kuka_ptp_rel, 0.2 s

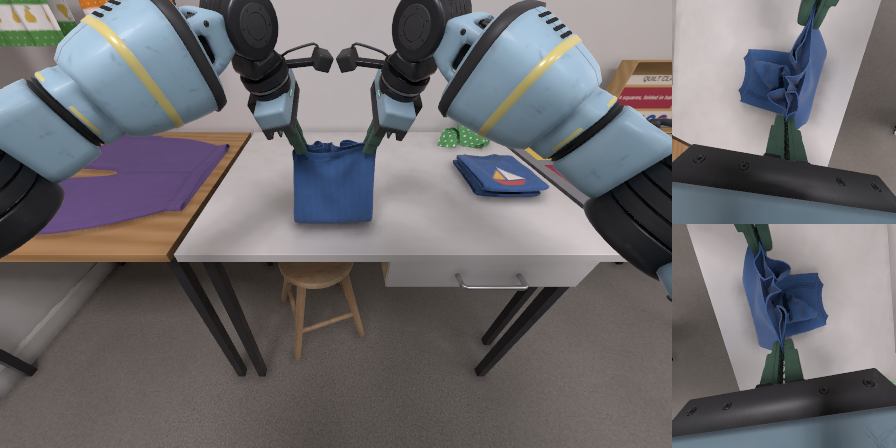R joints 131 13 -66 60 75 -88 -48, 711 -63 976, 38 24 -89, 92 0 39, 4. L joints 136 14 -77 58 85 -83 -48, 713 68 976, 36 -23 -90, -93 0 -37, 3. Torso joints 265. Base. Head 0 40. Camera 241 0 1176, 77 0 -64, 0 -100 0

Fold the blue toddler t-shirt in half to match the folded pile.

R: PTP_REL {A1 -0.36, A2 1.14, A3 0.21, A4 3.03, A5 -0.01, A6 -0.62, A7 1.73}
R: GRIP(1.6)
L: PTP_REL {A1 -0.19, A2 1.25, A3 0.13, A4 3.12, A5 -0.17, A6 -0.28, A7 1.84}
L: GRIP(0.3)
SET_base({forward 7.3, left 0.0, turn_left 0.00})
